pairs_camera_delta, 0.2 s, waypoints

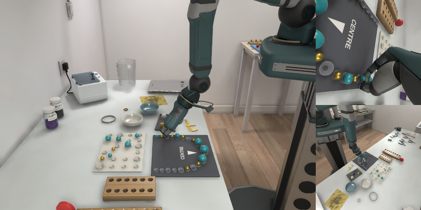R 37 111 989, -26 60 75, -61 50 -61, 5, tips 15 32 124, 16 60 125, 7 44 67. Camera 570, -1 -90 -44

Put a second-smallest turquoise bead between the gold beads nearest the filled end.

position x=+1 y=+4 z=+3 rotation rx=+0.0 ry=+0.1 rz=-0.1 grip=-5 thumb thumb_x=+0 thumb_y=+6 thumb_z=-2 index index_x=+1 index_y=-4 index_z=-1 middle middle_x=+0 middle_y=+0 middle_z=+0
